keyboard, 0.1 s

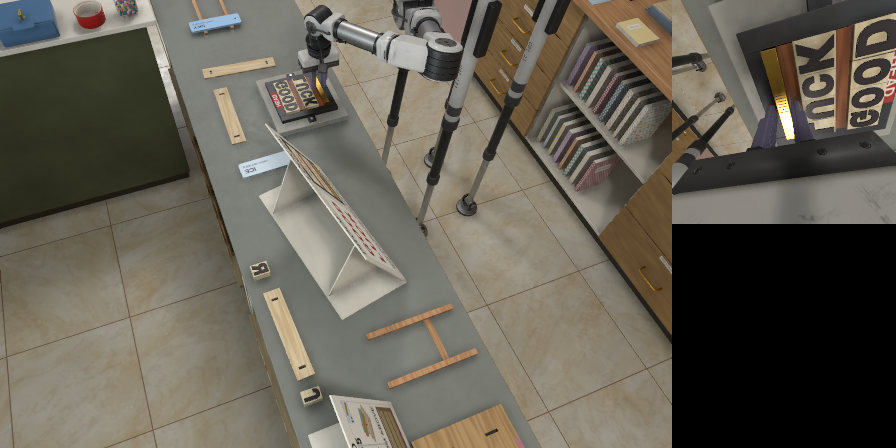R -7 1161 1238, 0 100 0, -93 0 -36, 21. Base. Camera 1212, 3 84 53, 100 -4 0

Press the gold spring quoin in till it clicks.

> r3 s1
